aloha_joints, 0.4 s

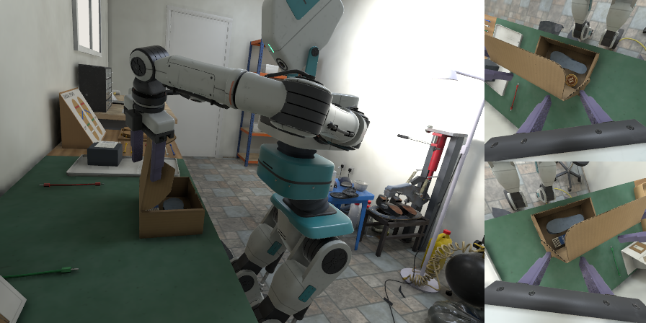R joints 94 31 -79 79 -75 87 -102, 534 -86 192, 0 37 -93, 48 81 32, 72. L joints 103 38 -92 82 -66 82 -105, 530 132 193, 1 -37 -93, -52 79 -32, 73. Torso joints 313. Base. Camera 539 824 422, -34 -90 -27, -94 31 12
[1.789, 0.672, -1.605, 1.427, -1.148, 1.426, -1.837, 0.57, 1.643, 0.544, -1.379, 1.373, -1.300, 1.524, -1.776, 0.57, 0.313, 0.000, 0.000, 0.000]

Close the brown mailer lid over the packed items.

[1.770, 0.725, -1.611, 1.602, -1.178, 1.357, -1.732, 0.57, 1.608, 0.594, -1.383, 1.549, -1.320, 1.465, -1.667, 0.56, 0.313, 0.000, 0.000, 0.000]
